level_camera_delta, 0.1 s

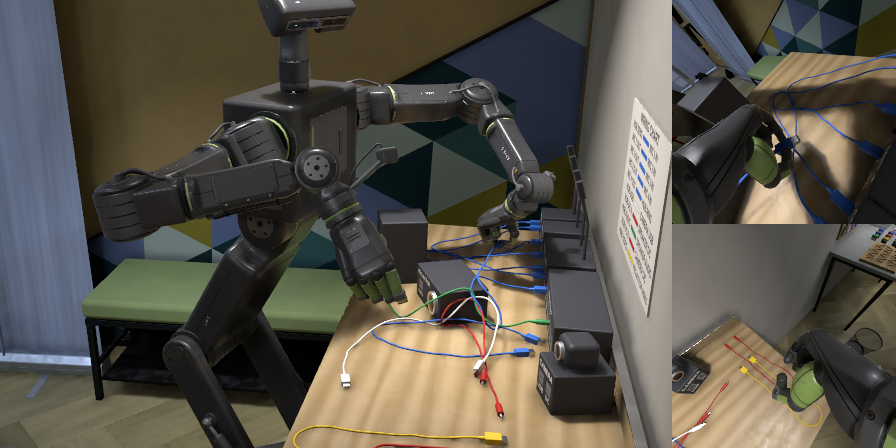R 94 506 1067, 46 84 29, 19 22 -96, 8, tips 18 31 106, 18 64 108, 6 44 74, -10 40 66, -21 39 60. L 392 708 1747, 13 97 18, 75 2 -66, 4, tips 19 -32 107, 18 -58 109, 6 -45 63, -10 -42 56, -22 -42 51. Base. Camera 794, 0 35 94, 100 0 0

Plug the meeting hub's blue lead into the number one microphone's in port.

R500500500500500500499t500500500i500500500m500500500r500500500l501500499 L505505531500502500496t502477486i505521485m500501500r500500500l501501501 B500500500
